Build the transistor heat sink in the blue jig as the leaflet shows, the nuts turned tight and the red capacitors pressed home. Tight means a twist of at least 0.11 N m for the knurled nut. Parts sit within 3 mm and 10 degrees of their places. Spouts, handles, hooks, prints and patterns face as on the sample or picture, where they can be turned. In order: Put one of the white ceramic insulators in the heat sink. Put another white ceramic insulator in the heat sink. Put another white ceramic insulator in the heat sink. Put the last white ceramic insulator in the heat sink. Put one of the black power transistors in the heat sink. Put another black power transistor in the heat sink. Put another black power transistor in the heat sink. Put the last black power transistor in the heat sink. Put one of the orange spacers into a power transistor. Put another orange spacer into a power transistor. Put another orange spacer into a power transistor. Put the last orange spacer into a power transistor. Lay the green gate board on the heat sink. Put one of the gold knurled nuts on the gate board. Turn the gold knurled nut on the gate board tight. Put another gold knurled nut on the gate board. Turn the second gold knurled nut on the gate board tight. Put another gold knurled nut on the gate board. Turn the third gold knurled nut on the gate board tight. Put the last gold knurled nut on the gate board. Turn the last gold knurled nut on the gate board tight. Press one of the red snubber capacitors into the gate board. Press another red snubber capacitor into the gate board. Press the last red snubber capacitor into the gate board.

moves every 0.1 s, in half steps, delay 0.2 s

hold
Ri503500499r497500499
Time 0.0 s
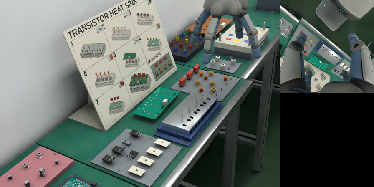C531 R550609491500600500438500422161t500407658i593500658m500593658r407500658e617536516

Ri511500495r489500495
Ri518500490r482500490
Ri521500487r479500487
hold
Ri512500491r488500491
Ri509500493r491500493
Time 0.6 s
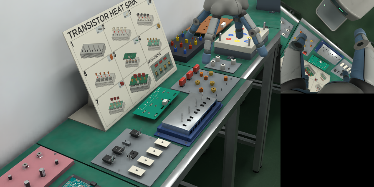C531 R550609491500600500438500422161t500407658i612500647m500593658r388500647e617536516

Ri507500494r493500494
hold
R500506500
R500520500e500518500
R500536500e500536500
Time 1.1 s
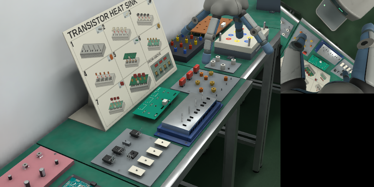C531 R550609491500600500438500422161t500407658i623500639m500593658r377500639e617536516

R500546500e500546500
R500544500e500544500
R500536500e502542500
R500518500e502526500
hold
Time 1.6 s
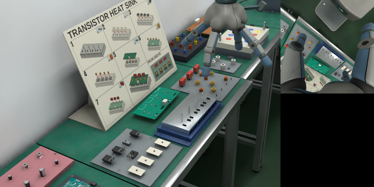C531 R550619491500600500438500422161t500407658i624500638m500593658r376500638e617545516

hold
hold
hold
hold
R500496500t500509500m500491500
R498494498500502500500t500512500m500488500
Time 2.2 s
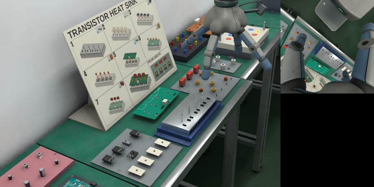C531 R550621491500600500438500422161t500407658i624500638m500593658r376500638e617548516

R491490491500508500500t500511500m500489500
R484490486500514500500t500511499m500490499
R475492479500518500500t500511500m500490500
R470496478502522502500t500511500m500489500
R470500476502522502500t500512500m500489500
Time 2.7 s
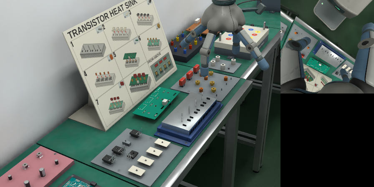C531 R547619489500600500432500426136t500424658i624500638m500578658r376500638e615548515

R470502474500522502500t500511500m500489500
R470504476500522502500t500511500m500489500
R470506474500522502500t500512500m500489500
R472508474502522500500t500512500m500489500
R472508476502522500500t500512500m500488500
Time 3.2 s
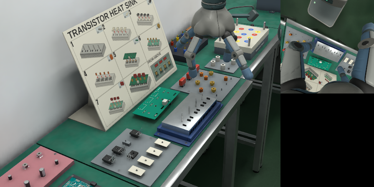C531 R539619483499600501419500442102t500441658i624500638m500562658r376500638e607548511

R470510476500522502500t500512500m500488500
R470510476500524502500t500512500m500488500
R472510476500522502500t500513500m500487500
R472510476502522502500t500513500m500487500
R472512478502522500500t500513500m500487500
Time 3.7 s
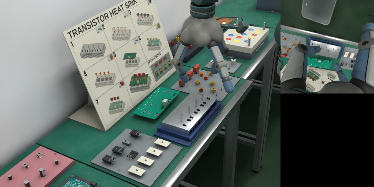C531 R532621476499600502408500460065t500461658i624500638m500545658r376500638e598549506

R470512478500522500500t500506500m500487500
R472514476500522502500t500503499m500491499
R472514478500522502500t500513495i498500502m500482493r502500502
R472516476502522502500t500502500i500500501m500496500r500500501e471516480
R472518478502522500500t500510496i497500503m500484493r503500503
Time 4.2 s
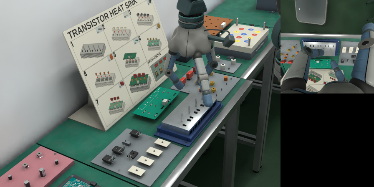C531 R525625470499600504402500479033t500475657i624500638m500527657r376500638e589551500

R475518479500522500500t500496502i501500499m500504502r499500499
R474518477500522502500t500496502
R474520477500522502500m500508504
R475520479502524500500
R475522479502522500500
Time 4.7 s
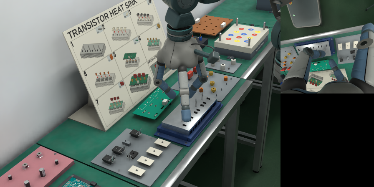C531 R518629465500600505400500498022t500479657i623500639m500520655r377500639e581554494

R475522479500522500500
R477524481500522502500
R477526483500522502500
R479528483502522500500
R482528485502522500500
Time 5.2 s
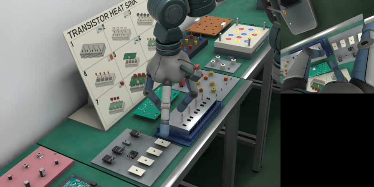C531 R511636459501600506402500521028t500477658i624500638m500523657r376500638e573558489

R482530485500522500500
R484532486500522500500
R486534490500522500500
R489534492500522500500
R493532495500520500500
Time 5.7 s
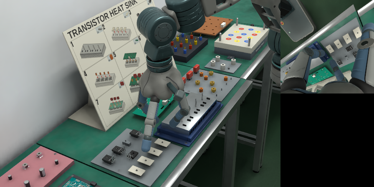C531 R506644455503600506408501540028t500477658i624500638m500523657r376500638e567562484

R495528497500518500500
R500520498500512500500
R500512500500508502500
R500506502
hold
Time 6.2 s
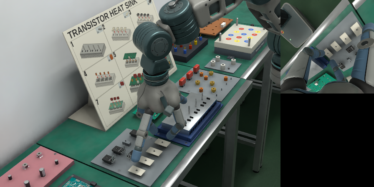C531 R505651454505600506416501554028t500477658i624500638m500523657r376500638e563565482

hold
hold
R500506500
R500514500500500498500
R500520500
R498518500
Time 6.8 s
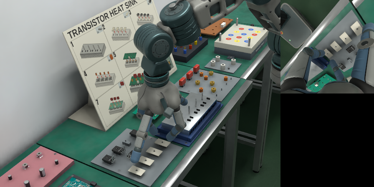C531 R505652454504600506416500555028t500477658i624500638m500523657r376500638e563565482

R500514500
R500512500
hold
hold
hold
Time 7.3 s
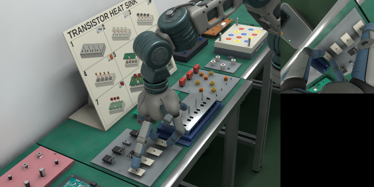C531 R505656454505600506416501555028t500477658i624500638m500523657r376500638e561567482

Rt500505500m500495500
hold
Rt500505500m500495500
Rt500505500m500495500
Rt500501500m500495500
Rt500502499i498500502m500497499r502500502
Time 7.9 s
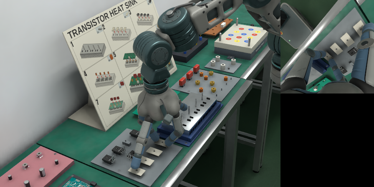C531 R505656454505600506416501555018t500482658i624500638m500519658r376500638e561567482

Ri497500503r503500503
Ri496500504m500498498r504500504
Ri496500503r504500503
Ri499500501r501500501
Ri499500501r501500501
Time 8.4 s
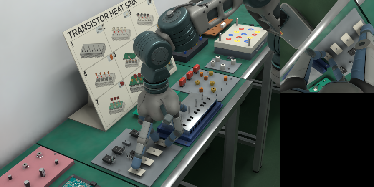C531 R505656454505600506416501555018t500482658i621500641m500519658r379500641e562567482

R500500500t500503498i498500501m500496498r502500501
R500492500i498500501m500495498r502500501
R502480502i497500502r503500502
R507462507502500500500i495500504r505500504
R515446518
R534440536502500500500i496500503r504500503
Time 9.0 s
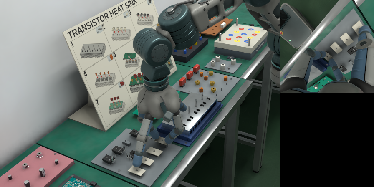C531 R505653454505600506416501555018t500482657i617500644m500519658r383500644e562566482

R550442553502500500500
R557458560504500497500
R553478555
R535500535
R519512517
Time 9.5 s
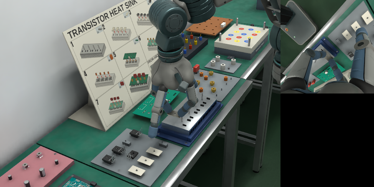C531 R516640465505600508416500555018t500482657i612500647m500519658r388500647e573558490

R505512505
R500506502
hold
hold
R500504500i499500501r501500501
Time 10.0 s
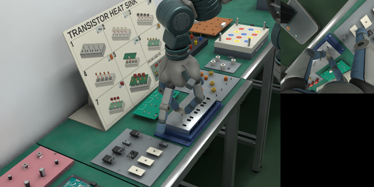C531 R519642469506599509416500555018t500482657i612500647m500519658r388500647e577556493

R500506500
R500510500
R500512500
R500512500
R502512500
R500518500
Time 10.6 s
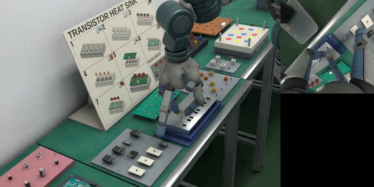C531 R519644469506599509416500555018t500482657i612500648m500519658r388500648e577557493

R500522500
R500522502
R500518502
R500512500
R500508500
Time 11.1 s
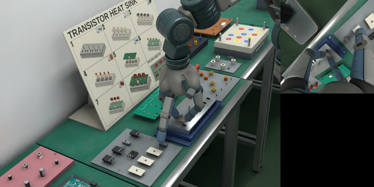C531 R519649469506599509416500555018t500482657i611500648m500519658r389500648e576558493

R500504500
R500502500
hold
hold
Ri501500499r499500499
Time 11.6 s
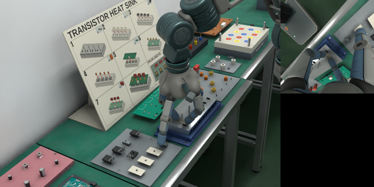C531 R519651469506599509416500555018t500482657i611500648m500519658r389500648e575558493

Rt500500499i506500495m500499499r494500495
Rt500497500i511500491m500502499r489500491
Rt500496500i511500491m500503500r489500491
Rm500504500
hold
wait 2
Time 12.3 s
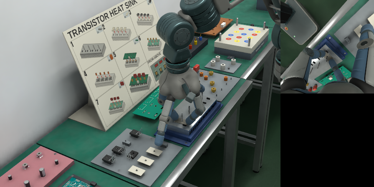C531 R519651469506599509416500555024t500478657i623500639m500521657r377500639e575558493

hold
R500492500
R500482498
R493474491e502504500
R483474480t500499500
R466482461
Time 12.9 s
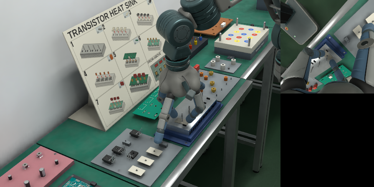C531 R519648469506599509416500555026t500478657i624500638m500523657r376500638e575558493

R451490441
R439502426
R436510424
R443518431
R456524446
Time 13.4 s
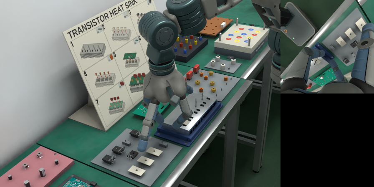C531 R508645455506599509416501555027t500477657i624500638m500523657r376500638e567563484

R473524468
R486522484
R495512495
hold
hold
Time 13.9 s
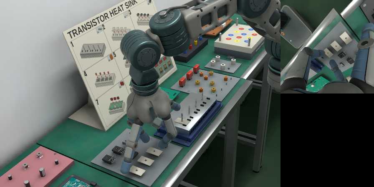C531 R499651445506599509416500555027t500477657i624500638m500523657r376500638e556570473

hold
hold
R500508500
R500514500
R500518500
R500518502
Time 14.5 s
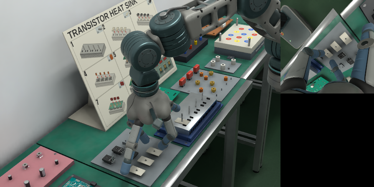C531 R499652445506599509416500555027t500477657i624500638m500523657r376500638e556570473

R500516502
R500512502
R500506500
R500502500
hold
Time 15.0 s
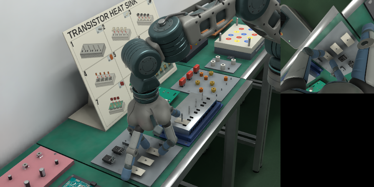C531 R499656445506599509416500555027t500477657i624500638m500523657r376500638e556571473

Rt500504500m500496500
hold
Rt500504500m500496500
Rt500505500m500495500
hold
Rt500501500m500499500
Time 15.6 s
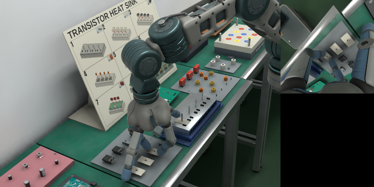C531 R499656445506599509416500555020t500481657i624500638m500520657r376500638e556571473

Rt500501499i498500502m500498499r502500502
Ri497500503m500498498r503500503
Ri496500504r504500504
Rr504500503
Ri499500501r501500501
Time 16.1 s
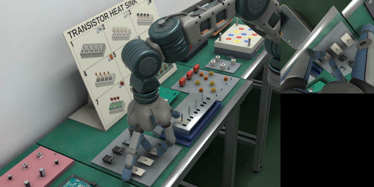C531 R499656445506599509416500555019t500482658i622500640m500519657r378500640e556571473

hold
Ri501500499r501500501
R500500500t500502499m500496499r501500500
R500492500i499500501
R500482502m500495498r502500502
R507466507i498500502r505500504
R515452518i498500502
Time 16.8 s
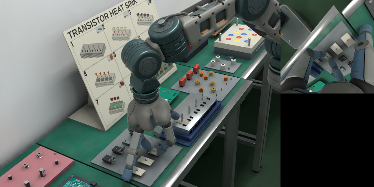C531 R499656445506599509416500555019t500482657i620500642m500519658r381500643e556571473

R532446540
R545448560r503500502
R557456572
R562466578
R566476579
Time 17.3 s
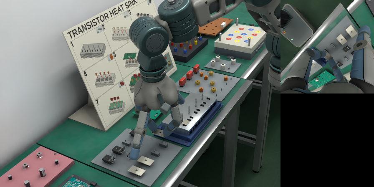C531 R504646451506599509416500555019t500481658i618500644m500519657r386500646e563564480

R564484580
R557496572
R547508560
R530516536
R513518516
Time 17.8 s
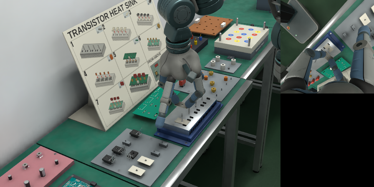C531 R521639473505600508416500555019t500481658i618500644m500519657r387500647e581555496

R503512504
hold
hold
R500500500
hold
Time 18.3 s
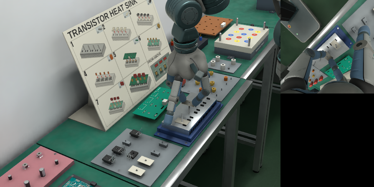C531 R525642478506599509416500555019t500481658i618500644m500519657r388500647e584554499

R500502500e501510504
R500506500e498508502
R500508500
R498510498
R500512500
R500512502
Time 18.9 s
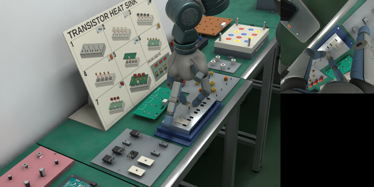C531 R525643478506599509416500555019t500481658i618500644m500519657r388500647e583555499

R500514500
R500520500
R500522500
R500520500
R500514500
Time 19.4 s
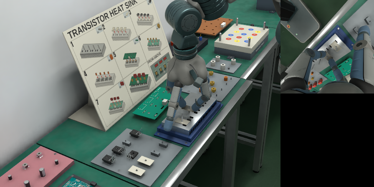C531 R525647478506599509416500555019t500481658i618500644m500519657r388500647e582556499

R500510500
R502506500
hold
R500500500
hold
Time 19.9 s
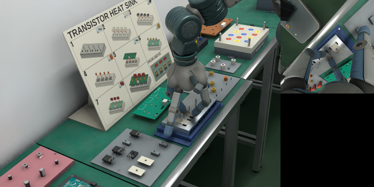C531 R525650478506599509416500555019t500481658i618500644m500519657r388500647e581556499

hold
Rm500496499
Rt500500499i503500498m500499499r495500496
Rt500497500i505500495m500503500r490500492
Rt500496500m500504500r490500492
Ri504500496r493500494
Rr496500497
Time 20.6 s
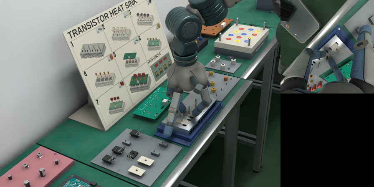C531 R525650478506599509416500555021t500480657i621500641m500520657r381500642e581556499

hold
Ri501500499
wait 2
R500492500
R500484500
R495474493
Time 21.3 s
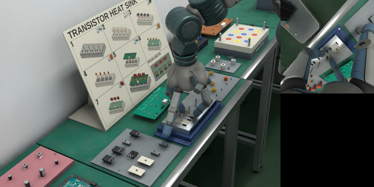C531 R525650478506599509416500555026t500477657i624500638m500523657r376500638e581556499

R485472482t500499500m500501500
R470476460498498502500
R455482440496498503500
R445488427496500503500
R440496420496500503500
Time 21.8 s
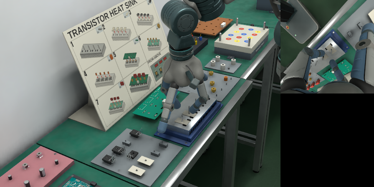C531 R522645474505600508416500554028t500477657i624500638m500523658r376500638e580556497

R437502418494500503500
R437506418495500505500
R438512420495500505500
R442518422495500505500
R450524433495500505500
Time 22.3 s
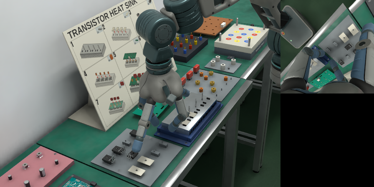C531 R505644451503600504416500554028t500476657i624500638m500523658r376500638e566562484

R460526447e467538466
R475524469496500503500e475530481
R488522486
R495512497
hold
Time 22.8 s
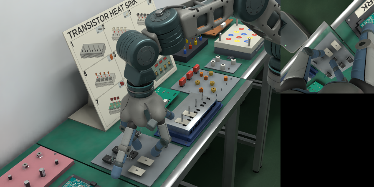C531 R494650437501600501416500554028t500476657i624500638m500524658r376500638e555572473

hold
hold
hold
R500508500
R500514500
R500518500
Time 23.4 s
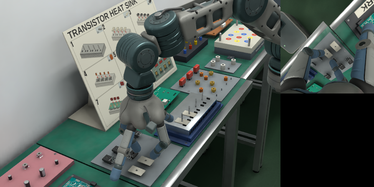C531 R494651437501600500416500554028t500476657i624500638m500524658r376500638e554572473

R500518502
R500516502
R500512500
hold
R500502500
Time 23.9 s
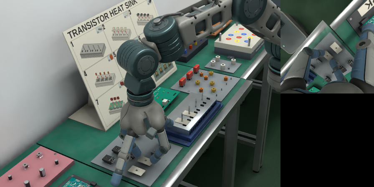C531 R494655437501600500416500554028t500476657i624500638m500524658r376500638e554573473

Rt500505500m500495500
hold
Rt500505500m500495500
Rt500505500m500494500
Rt500501500m500495500
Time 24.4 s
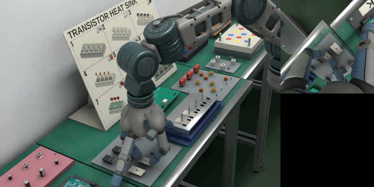C531 R494656437500600500416500554022t500480658i624500638m500521658r376500638e553574473

Rt500502499m500497499
Ri499500501r502500502
Ri498500502m500498498
Rr503500502
hold
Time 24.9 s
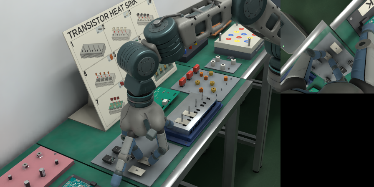C531 R494656437500600500416500554018t500481658i624500639m500518658r377500639e554574473

Ri498500501r502500502
Rr503500503
R500496500t500503499i497500502m500495498r504500503
R500488500i495500504
R505474503i497500503r503500502
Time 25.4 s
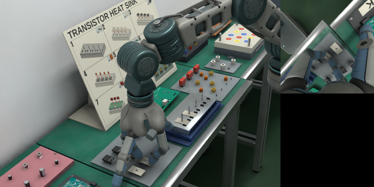C531 R494656437500600500416500554018t500482658i620500641m500519658r380500642e554574473

R510462513t500503498i496500503r505500503
R523452531i495500504r504500503
R538450551
R550454567r502500502
R556462577
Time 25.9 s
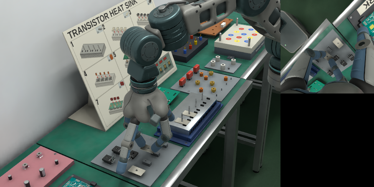C531 R497647441500600500416500554018t500482657i614500646m500519658r387500646e557570475

R558470580
R561476582
R563482582
R563486582
R563492584
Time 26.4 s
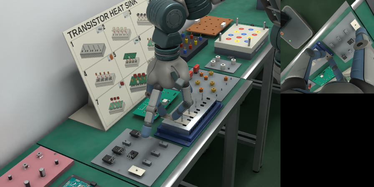C531 R512639461500600500416500554018t500482657i612500648m500519658r388500648e573559491

R561498584
R558504576
R548512566
R535518545
R518522524
